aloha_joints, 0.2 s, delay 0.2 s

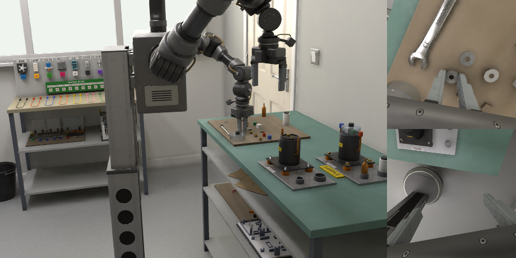R joints -28 139 49 131 -65 36 142, 389 -301 392, 0 0 -100, 50 -87 0, 110. L joints 89 53 -123 101 -56 -7 -106, 456 413 30, 0 0 -100, 89 46 0, 22. Torso joints 833. Base. Camera 4 -1715 666, 9 96 -28, 99 -11 -3
[1.551, 0.927, -2.152, 1.764, -0.986, -0.121, -1.854, 0.20, -0.497, 2.428, 0.863, 2.282, -1.142, 0.624, 2.470, 1.00, 0.833, 0.000, 0.000, 0.000]

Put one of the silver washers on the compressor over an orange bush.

[1.613, 0.815, -2.107, 1.810, -1.072, -0.080, -1.864, 0.17, -0.500, 2.427, 0.860, 2.277, -1.143, 0.623, 2.464, 1.00, 0.833, 0.000, 0.000, 0.000]
